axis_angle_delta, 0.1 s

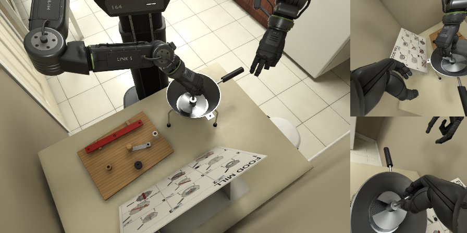R 390 167 171, 1 7 -100, 43 90 7, 13, tips 13 25 105, 20 50 106, 5 51 106, -8 35 49, -18 34 45. L 416 348 305, 0 0 -100, -85 53 0, 36, tips 12 -15 105, 20 -64 105, 5 -64 106, -8 -34 56, -18 -33 50. Base. Camera 849 50 857, -47 5 -88, 13 99 -1

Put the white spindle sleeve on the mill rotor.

right position: 3.1 -1.8 3.7; rotation: -0.15 0.13 -0.98 4.2; gripper: 3.2; thumb: 0.0 -0.8 0.0; index: 0.0 1.1 0.0; middle: 0.0 0.9 0.0; ring: 0.0 -0.2 0.4; little: 0.1 -0.1 0.4
left position: 0.0 0.0 0.0; gripper: 3.6; thumb: 0.0 0.0 0.0; ring: 0.0 0.0 0.0; little: 0.0 0.0 0.0
base: 0.0 0.0 0.0
